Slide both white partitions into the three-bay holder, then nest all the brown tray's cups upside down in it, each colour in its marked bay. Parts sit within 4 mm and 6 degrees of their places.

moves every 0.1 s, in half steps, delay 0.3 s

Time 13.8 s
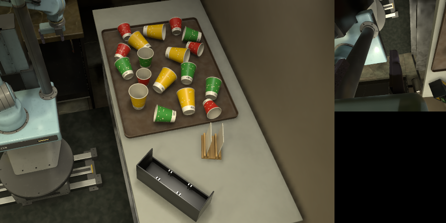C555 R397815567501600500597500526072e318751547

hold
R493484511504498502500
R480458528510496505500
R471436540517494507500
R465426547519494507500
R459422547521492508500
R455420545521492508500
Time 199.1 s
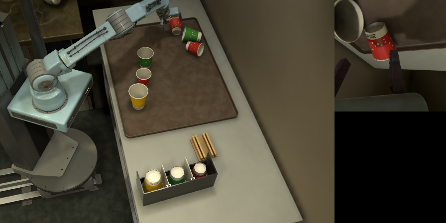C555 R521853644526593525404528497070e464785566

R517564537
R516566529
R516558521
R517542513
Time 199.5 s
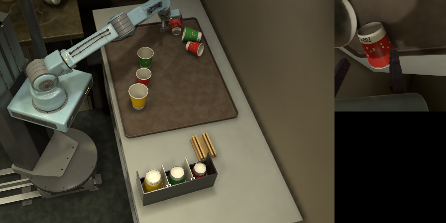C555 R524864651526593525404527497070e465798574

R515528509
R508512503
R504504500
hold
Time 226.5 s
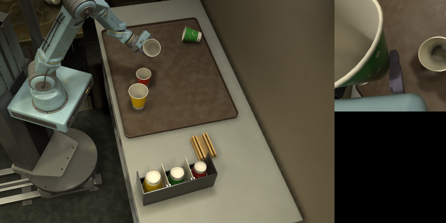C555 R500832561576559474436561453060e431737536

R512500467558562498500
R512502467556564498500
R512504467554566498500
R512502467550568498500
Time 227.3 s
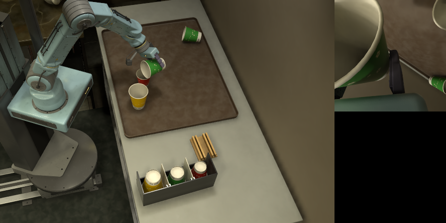C555 R506833546552581472456553572060e433737521

R512502467536576499500e514510475
R512502469534578497500e514510479
R511502465530580498500
R509502465528580498500
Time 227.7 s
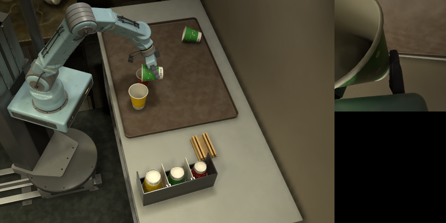C555 R508833539538588472507527596060e436739516

R510502467524580498500
R512502469520584501500
R512502469518582501500
R510502469514584499500e519516489
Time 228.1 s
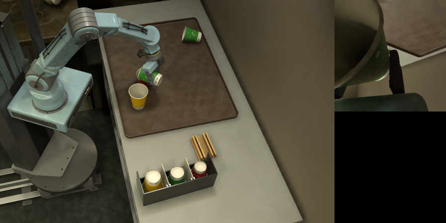C555 R510834532523594474563507578060e439741512

R510500467510584499500
R512502467508584499500
R512504469506586502500
R514504467502584502500
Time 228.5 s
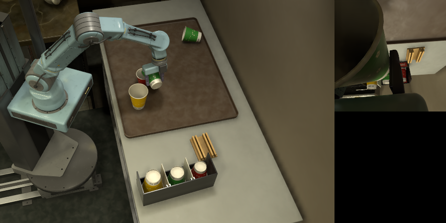C555 R513834525507597475597500526060e443745511

R515508459498580502500e530526494
R525522438496566502500e535536479
R534542419496548500500e542546471
R529578434498526500500e544552471
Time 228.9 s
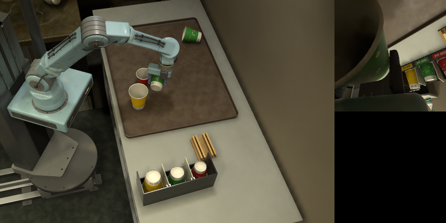C555 R515835517491597478593500463060e449750511

R517610461e546558477
R509622483e545560485
R502612496e539554491
R498586502e530542496
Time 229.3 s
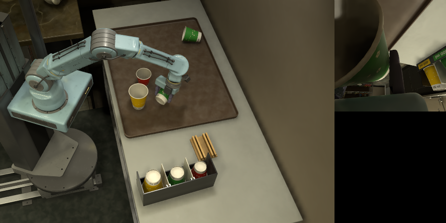C555 R521851504485597479581500442060e459761505

R500558502e520530497
R500528502
R500508500
hold
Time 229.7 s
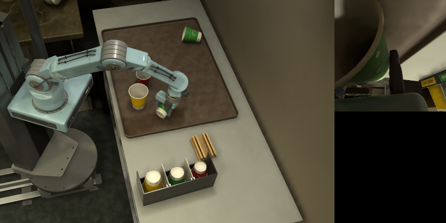C555 R521871503485597479582500442060e466771503

hold
R500500500500500500512
hold
hold
hold
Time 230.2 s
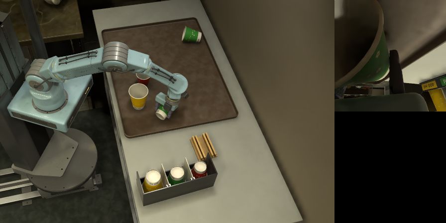C555 R521872503485597479582500443060e466771503

R500494502
R498464504500496500500
R494436506502488502500
R490442507510462505500
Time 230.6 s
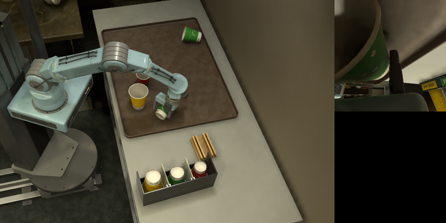C555 R521872503485597479582500443072e466771503

R488468505517434509500
R486484501519422509500e477486460
R488486503519418507500e479490455
R488490501518418505500
